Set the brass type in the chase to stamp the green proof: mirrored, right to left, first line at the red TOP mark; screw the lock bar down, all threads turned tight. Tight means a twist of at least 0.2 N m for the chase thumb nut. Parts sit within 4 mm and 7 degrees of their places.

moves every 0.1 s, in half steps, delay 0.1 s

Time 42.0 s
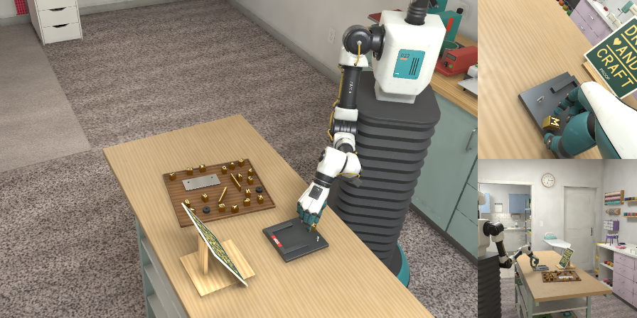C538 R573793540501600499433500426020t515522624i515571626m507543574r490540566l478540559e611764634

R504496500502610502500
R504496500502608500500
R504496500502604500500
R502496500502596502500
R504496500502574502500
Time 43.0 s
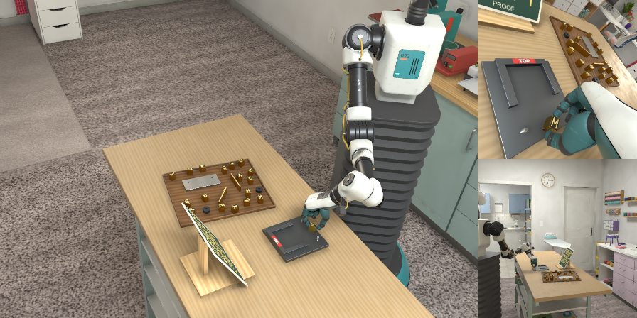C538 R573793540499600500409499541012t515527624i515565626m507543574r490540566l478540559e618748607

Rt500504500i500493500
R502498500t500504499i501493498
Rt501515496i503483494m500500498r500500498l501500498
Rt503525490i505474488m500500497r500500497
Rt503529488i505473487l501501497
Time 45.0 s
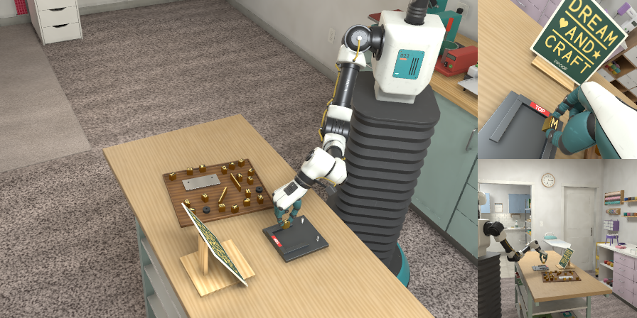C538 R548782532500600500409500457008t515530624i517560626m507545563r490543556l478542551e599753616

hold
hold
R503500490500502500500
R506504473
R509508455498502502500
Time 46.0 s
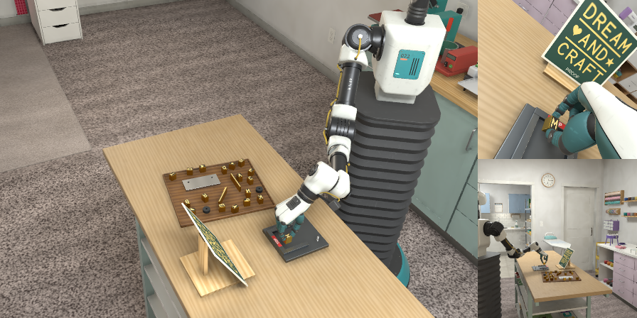C538 R549788521498600499409498458008t515530624i517560626m507545563r490543555l478542551e601747608

R500522500
R500512496
R501502492
R503498492
R503496492
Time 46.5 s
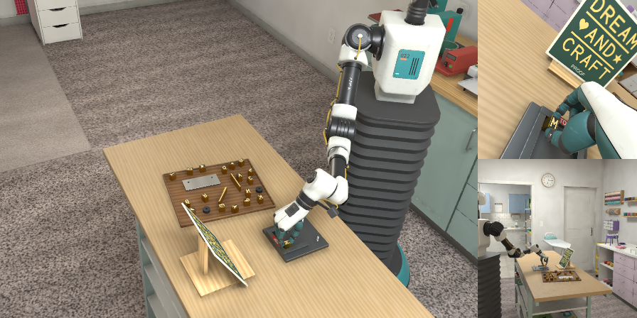C538 R549793520499600499409498458008t517530624i515560626m507545563r490543555l478542551e601746607

R502496494
hold
hold
Rt503522493i504479492
Rt501508498i501493498
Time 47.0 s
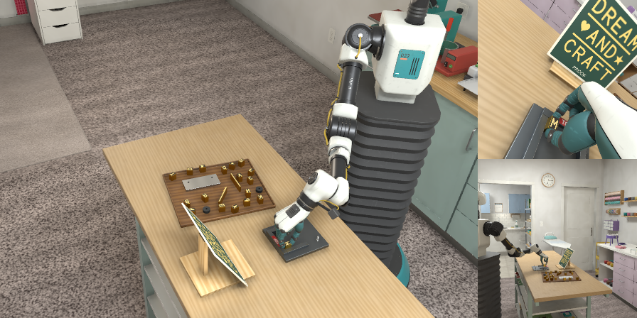C538 R549793519499600499409498458008t516530624i516560626m507545563r490543555l478542551e601745606

Rt500499500i499501500
R502496500t500497500i498503500
Rt500496500i499505500
Rt500496500i500507500m500499505r500498504l501498503
Ri500505500m500499504l500499503
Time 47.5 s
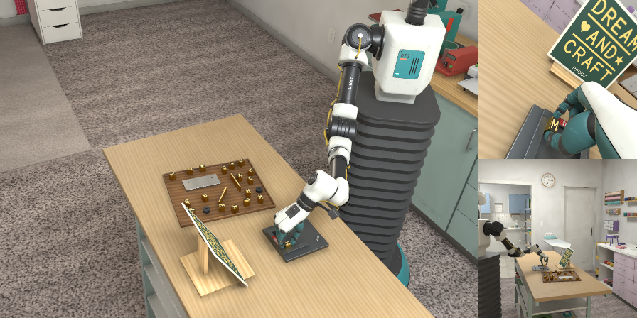C538 R549793519498600499409498458014t516525625i515564626m507545563r490543556l478542551e601744605

Rt500501500m500499508r500498507l500499504
R502494502m500500505r500500504l500499502
R502486502r500500503l501498504
R504472504500502500500t499500500i500501500m499500502r500500502
R507456510500506500500m499500502r500500502l501499504
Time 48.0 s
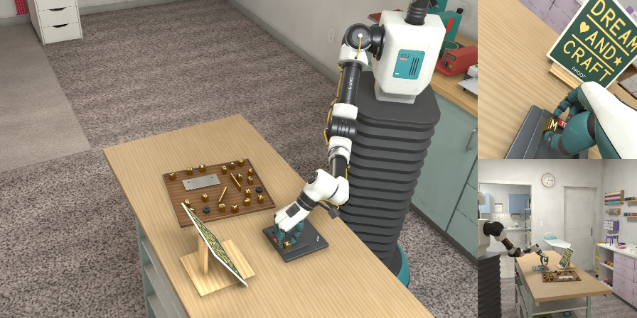C538 R549792519498600499409498458016t516525625i515568626m507544571r490541563l479539557e601745606

R513446517500514500500r500500502l500500502
R529458536502532500500m500500502r500500502
R546478555502550498500m500500502
R559496568502562498500r500499501
R562502574500568498500
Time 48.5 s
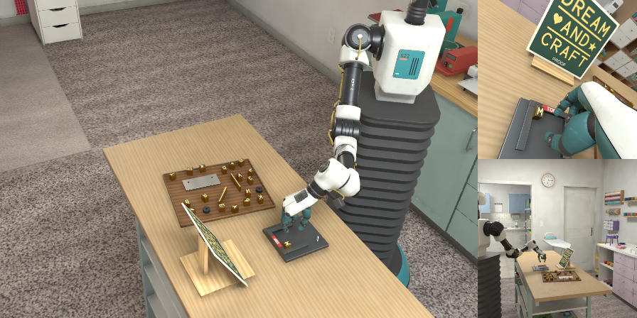C538 R555783527499600499401499484017t515525625i515569626m506543574r490541565l478539559e606747607

R560506576502570498500
R555506570502566498500
R544504555502552500500
R529502536502534500500
R515500519
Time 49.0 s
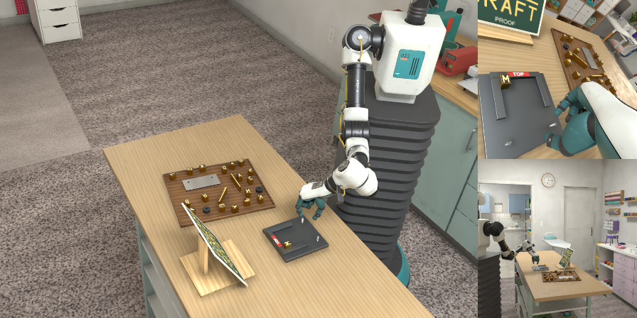C538 R569785544499600499407500536017t515525625i515569626m506543574r490540566l478539559e615751610

hold
R504498502500502500500
hold
R502496502500500500500
B501501498
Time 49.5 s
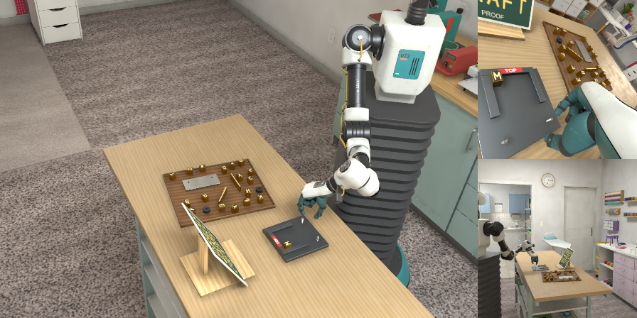C538 R570785545500600500409500541017t515525625i515569626m506543574r490540566l478539559e616751610

B503502490
R502498500 B506504478
B509507467
B512509456
B515511446
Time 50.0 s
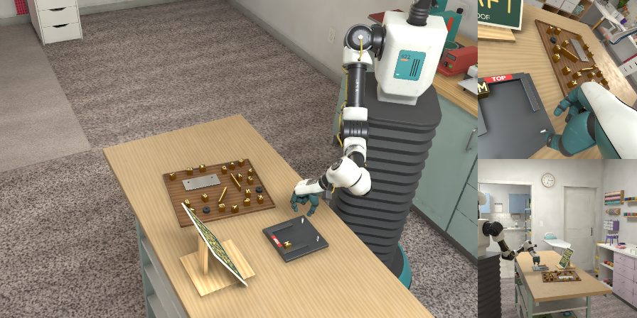C538 R563785549500600500412500547017t515525625i515569626m506543574r490540566l478539559e615751610

B518513438
B520514431
B521514425
B522515422
B523516419
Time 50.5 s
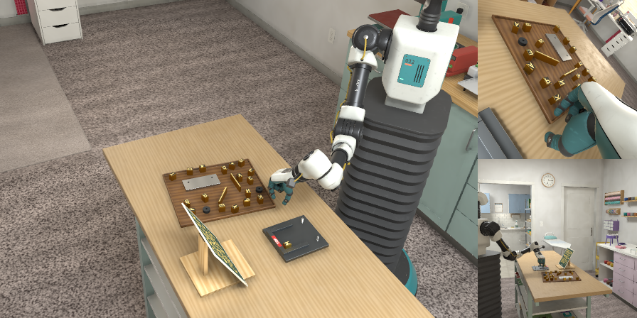C538 R544785565500600500426500567017t515525625i515569626m506543574r490540566l478539559e609751612

B523516419
B522515422
B522514425
B520513431
B518513438
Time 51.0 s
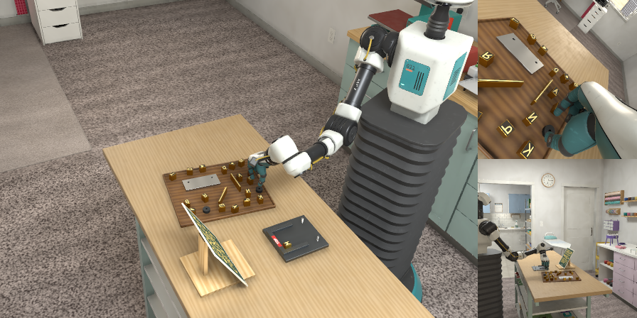C538 R527785589500600500448500586017t515525625i515569626m506543574r490540566l478539559e603751616

B515511445
B512509454
B510507464
B507505476
B503503488
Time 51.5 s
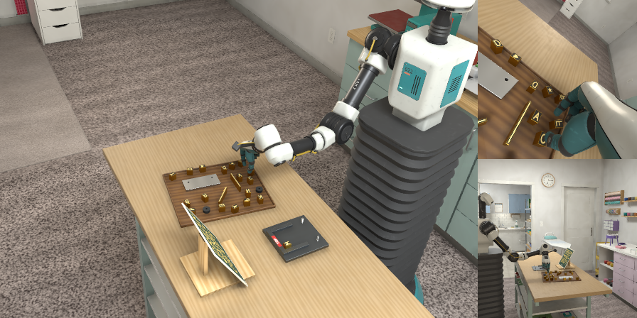C538 R521785606500600500464500593017t515525625i515569626m506543574r490540566l478539559e600751619

hold
hold
hold
hold
hold
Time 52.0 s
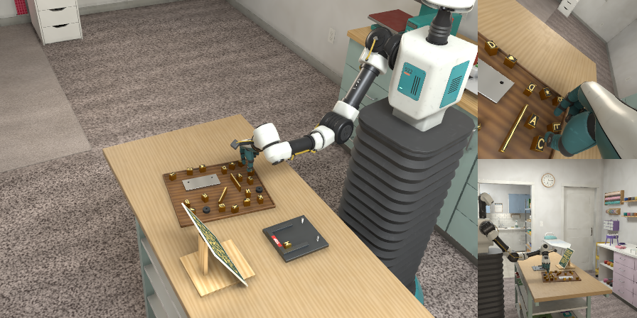C538 R520785607500600500465500594017t515525625i515569626m506543574r490540566l478539559e600751619

R496504496
R488512497
R480522496500498500500
R475532494
R479534494
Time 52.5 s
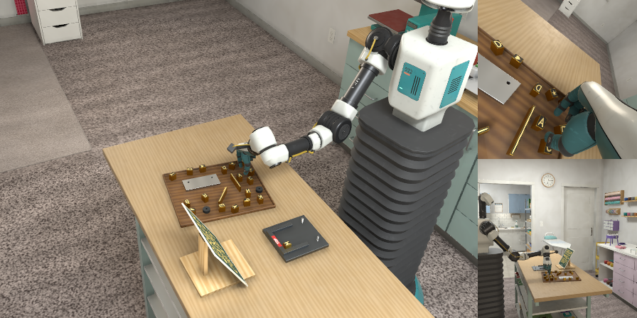C538 R517789606500600500464500593017t515525625i515569626m506543574r490540566l478539559e598749619

R492530497
R500520498
R502512500
R502504500
hold
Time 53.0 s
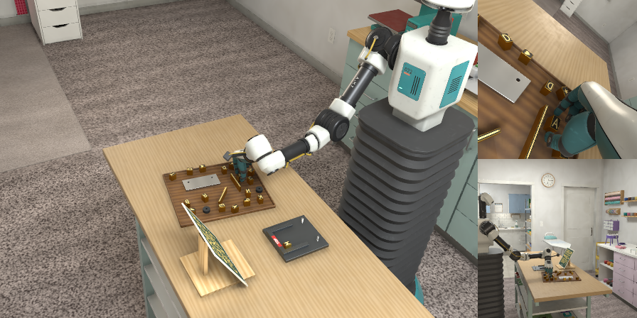C538 R515796606500600500464500593017t515525625i515569626m506543574r490540566l478539559e596748619

hold
Rt500506500i500493500
hold
Ri500493500
Rt500505500i500492500
Rt501505499i501492498
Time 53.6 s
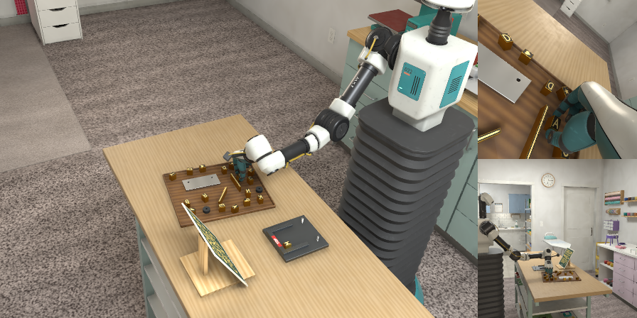C538 R515796606500600500464500593009t515529625i515564626m506543574r490540566l478539559e596748619

Rt502516494i503482493m500500497r500500498l501501498
Rt503527489i505474488r500500497
Rt503530488i505473488m500500497l501500497
Rm500500497r500500497l500500498
Ri505473488m500500497r500500497l500500498
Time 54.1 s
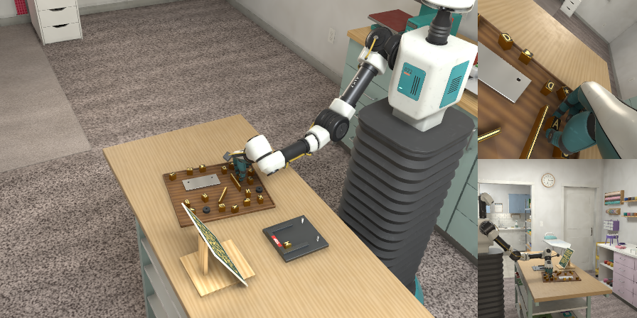C538 R515796605500600500464500593007t515530624i515561625m506544571r490540563l479539557e596748619

Rm500500497l500500498
Rm500500497r500500497l501501498
hold
Rm500500497r500501497l500501498
R504490500
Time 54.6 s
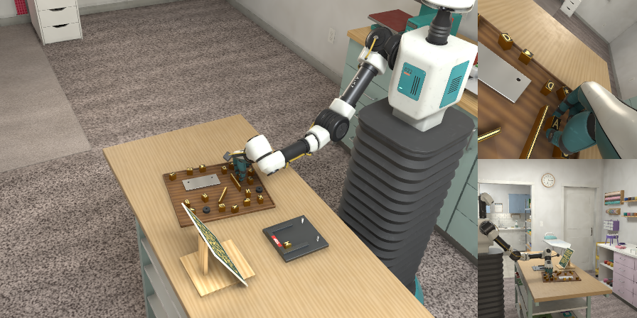C538 R515796605500600500464500593007t515530624i516561626m506544567r490540559l479540554e596748619

R504482500m500500497r500501498l500500498
R504466500
R502446502500498500500
R505438512500492500500m500501498r499501499l500501499
R512444529500482500500
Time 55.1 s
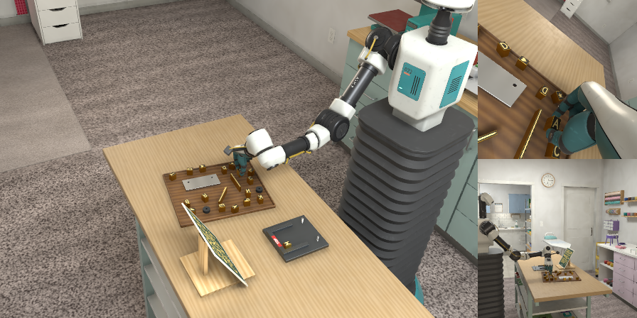C538 R515789606500600500463500593007t515530624i516561626m506544564r490541557l479541552e596748619

R520462553500466500500
R526478578500450500500t504529489r500502499
R529492596502440500500
R532496600500436502500
R529496596500438502500
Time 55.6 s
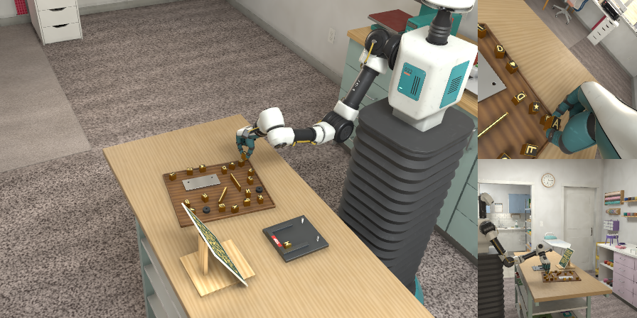C538 R520782623500600500431500572007t515531624i516561626m506545562r490543556l478542551e605760634

R529496592502440502500
R524494574502450500500
R520494551500464500500
R512496525500480500500
R505498508500492500500
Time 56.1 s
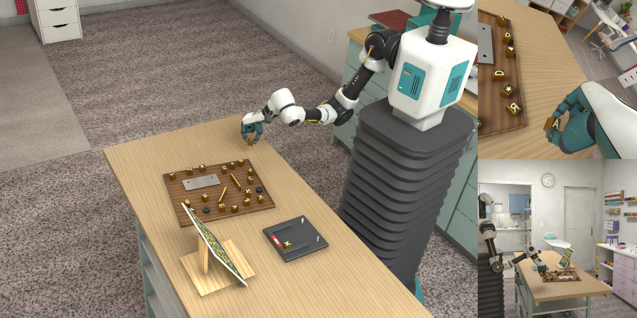C538 R526782643500600500407500536007t515531624i516561626m506545562r490543556l478542551e613764670

hold
hold
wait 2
R502496500
B500500502
B500500510
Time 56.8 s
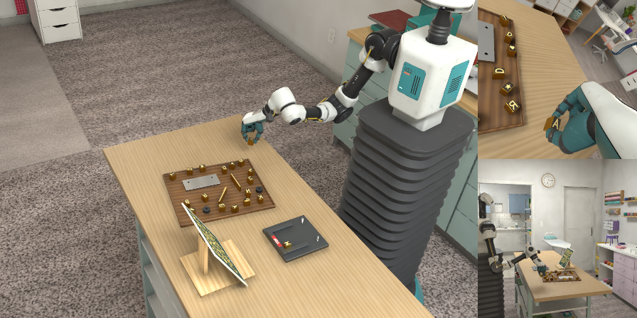C538 R526782643500600500406500534007t515531624i516561626m506545562r490543556l478542551e613764674

B501499522
B502499533
B502499544
B502499553
B503499562
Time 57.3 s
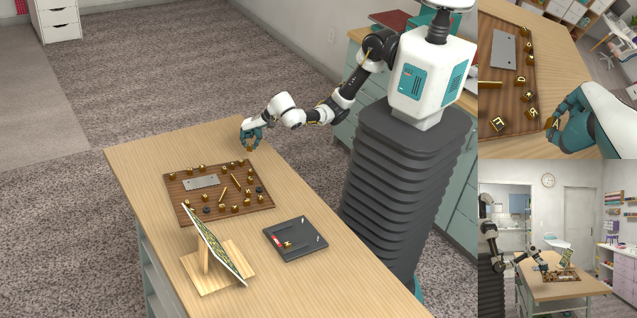C538 R524782630500600500403500525007t515531624i516561626m506545562r490543556l478542551e608764668

B504499568
B504498574
Rt505529488 B503498578
B503499580
B504499579
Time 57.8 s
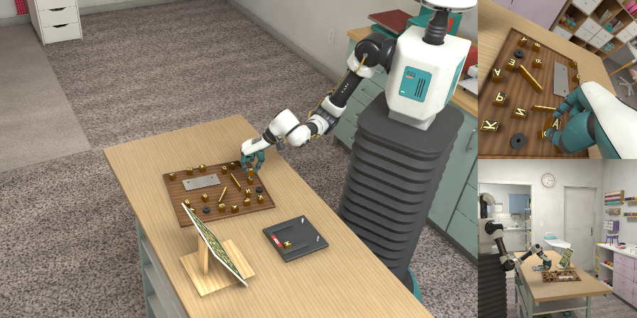C538 R524782592500600500400500500007t515531624i516561626m506545562r490543556l478542551e596764651

B504498578
B503498575
B503499570
B503499564
B503499555
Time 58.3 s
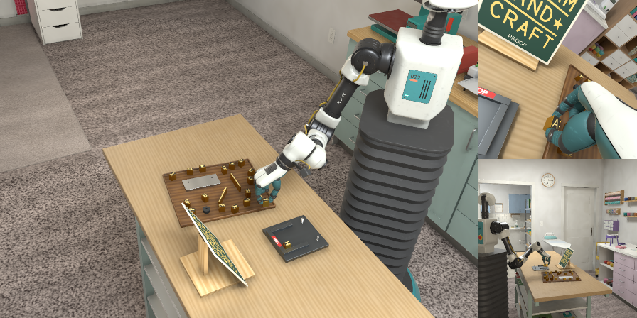C538 R536782553500600500404500472007t516531624i516561626m506545562r490543556l478542551e588764630

B502499546
B501499535
B501499524
B501500513
hold
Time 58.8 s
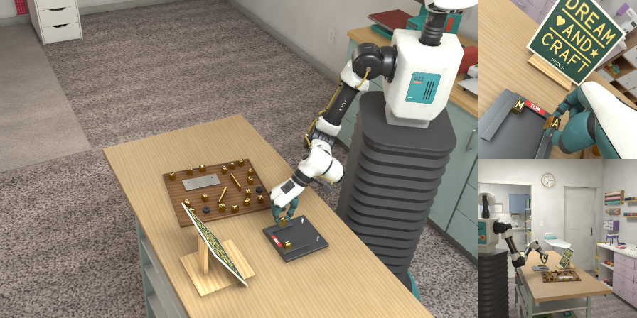C538 R547782534500600500410500457007t516531624i516561626m506545562r490543556l478542551e587764617

hold
R504496498 B500500500
R503502488
R504506476500500502500
R507512463498498502500
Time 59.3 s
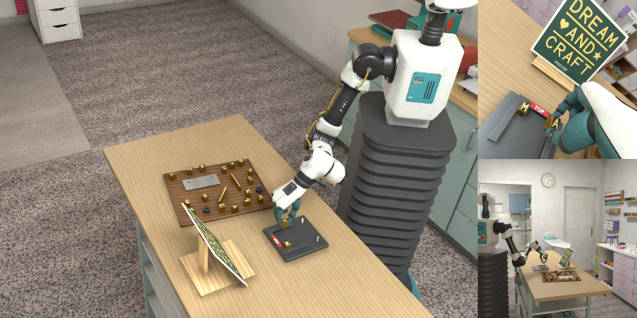C538 R548782532500600500410500457007t516531624i516561626m506545562r490543556l478542551e587764616

R509518457498498504500
R508524469
R505528486
R502528498
R500528502
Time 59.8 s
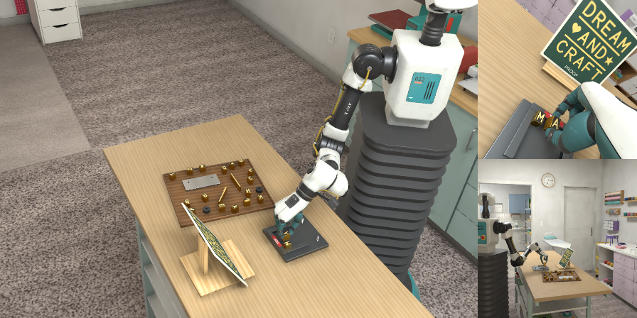C538 R549788524498600499410498456007t516531624i516561626m506545562r490543556l478542551e594765609

R500518498t503528489
R500510494
R501500490
R503500490
R505500490
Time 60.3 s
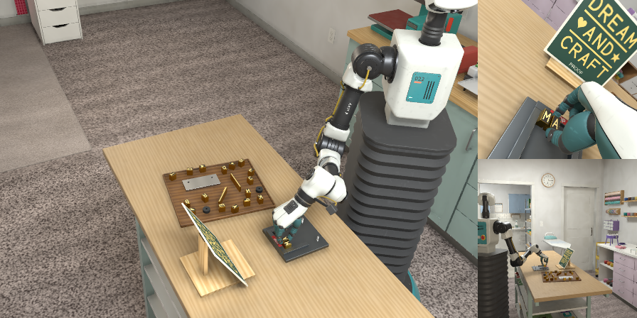C538 R548793523498600499410497456007t516531624i516561626m506545562r490543556l478542551e595766609

hold
hold
R504500496t503522493i503479492
Rt501508498i501493498
R504500496t500499500i500501500
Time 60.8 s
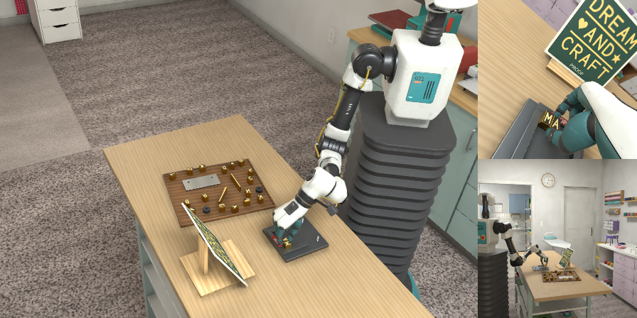C538 R548793522497600499410497456007t515531624i515561626m506545562r490543556l478542551e596766608

Rt500497500i500503500
Rt501496500i500505500
Rt501496500i500506500m500499505r500498503l500499504
Ri500506500m500499504r500499503l500499503
Rt499500500i500506500m500499508r500498507l501498506
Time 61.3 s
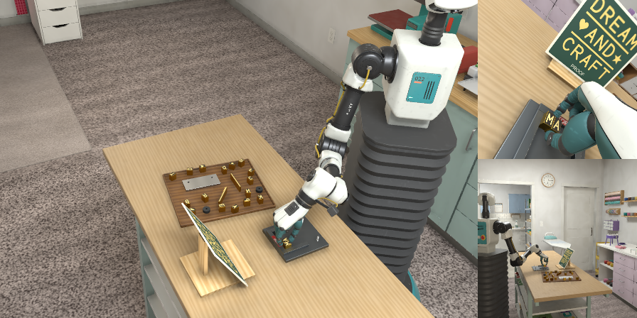C538 R549793522498600499410497456014t515526625i515565625m506545563r490543556l478541551e596766607

R502498500t500501500m500500503r500499503l500499503
R502490500m500500502r500500502l500500503
R500478500t500499500i499504500m500500502r500500502l500500502
R496458500i499501500
R490448499i500499500m500500505
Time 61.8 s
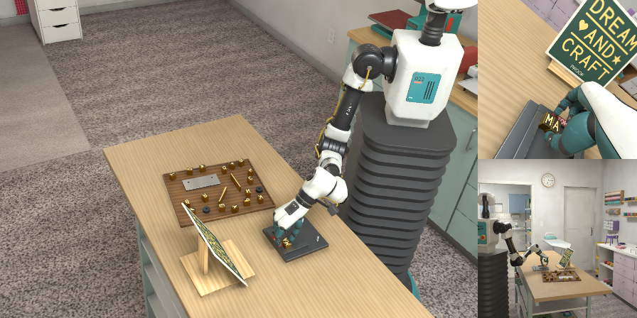C538 R549792522498600499410498456017t515526625i515571625m506544569r490541562l478540557e595765607

R469456492500496498500m500500503r500500502l501500501
R445472486500494498500i500498500
R425492484502492498500m500500501
R422504482502492498500r500499501
R437506487500492500500l500499501
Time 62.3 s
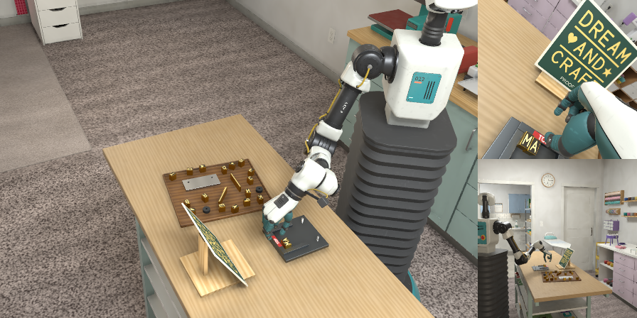C538 R538784519499600500412499453017t515524625i515570625m506543573r490541565l479540559e583761604

R461502491r500499501
R486498497
R498496500
R502496500500500500500
hold
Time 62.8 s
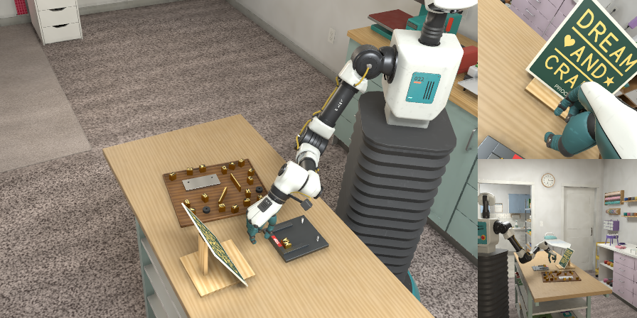C538 R528785517500600500414499450017t515524625i515570625m506543574r490540566l479539560e576757604

hold
B498498495
B494494482
B487488464
R499496508 B482482449
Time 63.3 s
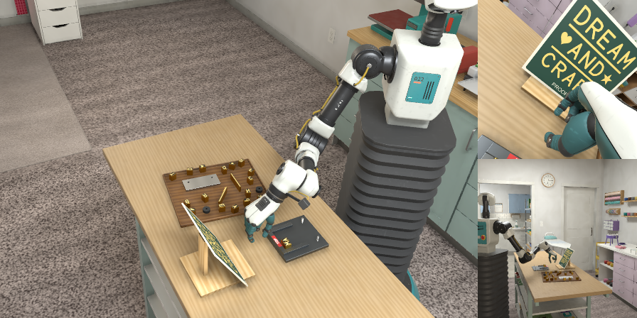C538 R525785520500600500413500451017t515524625i515570625m506543574r490540566l479539560e575757606

B479479441
B479480441
B481483449
B487487463
B494494482
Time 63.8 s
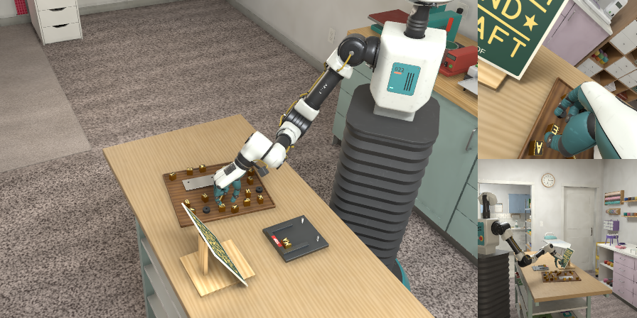C538 R500785563500600500405500470017t515524625i515570625m506543574r490540566l479539560e567757636

hold
hold
hold
hold
hold
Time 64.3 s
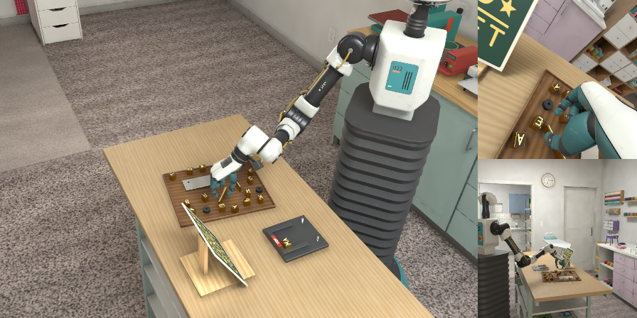C538 R499785568500600500404500473017t515524625i515570625m506543574r490540566l479539560e567757640

hold
hold
hold
hold
hold
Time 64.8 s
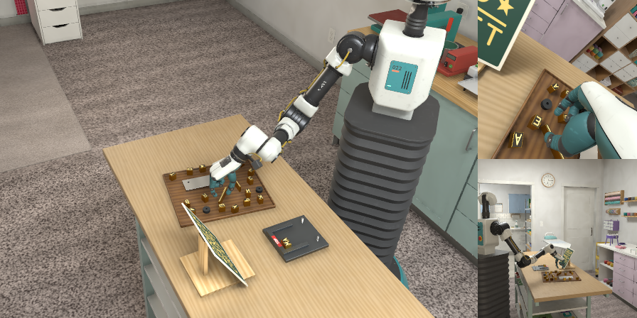C538 R498785569500600500404500473017t515524625i515570625m506543574r490540566l479539560e566757640

R502504494
R503512488
R504524480500502500500
R504534478
R505536484
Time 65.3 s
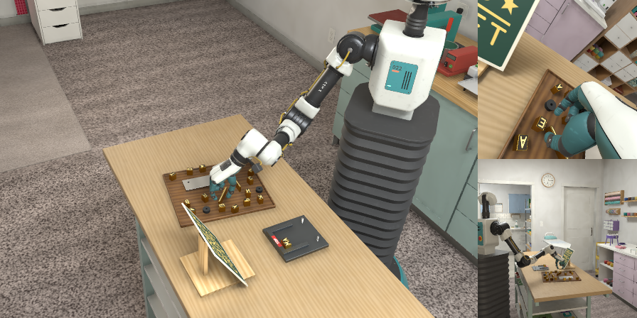C538 R498788566500600500404500473017t515524625i515570625m506543574r490540566l479539560e568757637

R504530494
R502520500
R502512500
hold
hold
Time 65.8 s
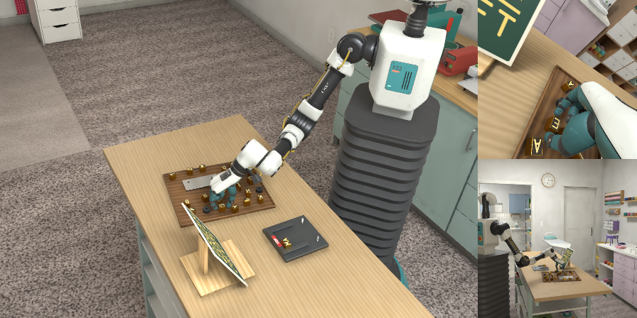C538 R499796564500600500404500473017t515524625i515570625m506543574r490540566l479539560e571759634

hold
Rt500505500i500496500
hold
Rt500505500i500495500
Rt500505500i500495500
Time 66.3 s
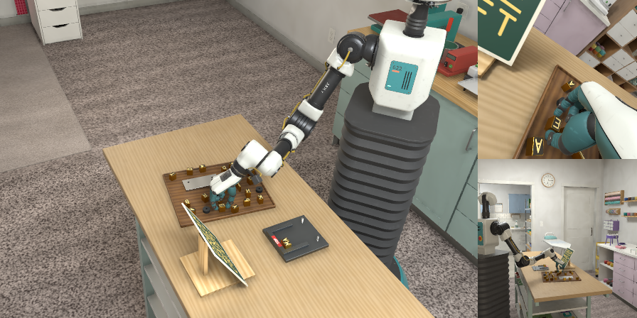C538 R499796564500600500404500473012t515528625i515567625m507543574r490540566l479539560e571759634

Rt500504500i500495500
Rt500500499i500495500
Rt501510497i502491497m500500499r500500499l500501499
R502498502t502520493i503481493m500500497r500500497l501500497
Rt503530489i505475489
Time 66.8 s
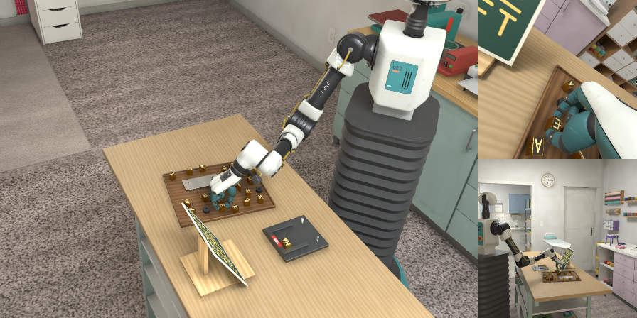C538 R499796564500600500404500473008t515530624i516563625m507543574r490540566l479539559e571759634

Rm500500497r500500497l501501497
Rt503528489i505475489m500500497r500500497l501500497
R502496500m500500497
Rm500500497r500500497l500500498
hold
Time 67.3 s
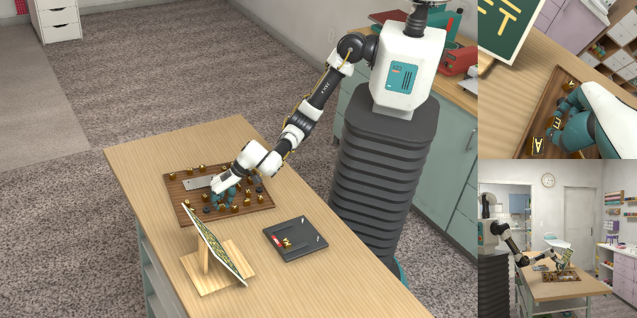C538 R499796564500600500404500473006t515532624i515562625m507544568r490540561l479539555e571759635

Rm500500497r500501497l500500498
R502494500
R502484500m500500497l500501498
R502470500m500500497r499501498
R506448502
R514434503500502500500
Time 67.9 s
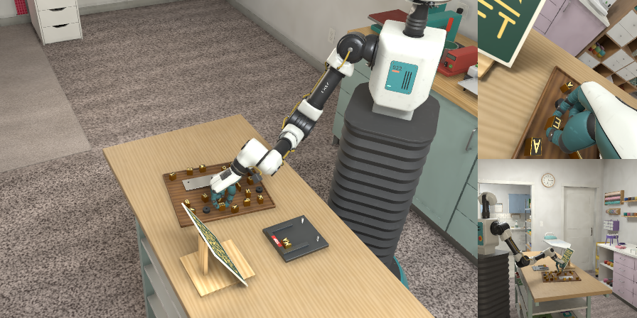C538 R499794564500600500404500473006t515532624i515562625m507544564r490541557l479540552e570758634

R534438503500508500500m500501499r500502499l500501499
R556456504500512500500
R560476503502510500500
R548488502502508500500
R526496500
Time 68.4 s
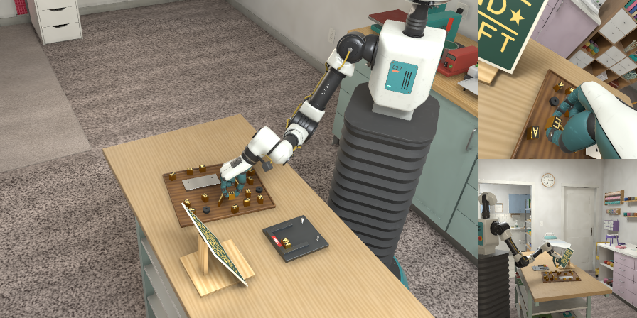C538 R508782564500600500402499479007t515532624i515562625m507545562r490543556l478541551e574760634

R510500501500502500500
hold
hold
hold
B499501505
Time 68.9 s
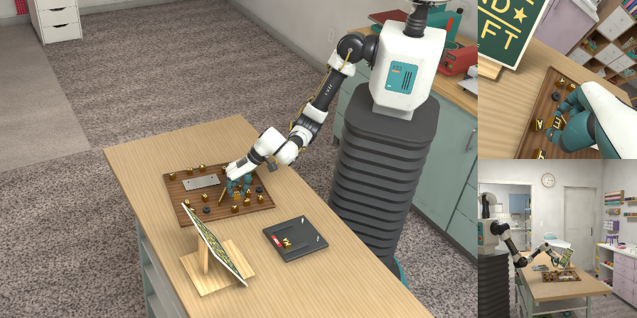C538 R511782565500600500402500482007t515532624i516562625m507545562r490543556l478541551e577761633

B497506518
R504494500 B493512536
B490517551
B489520559
B489520561
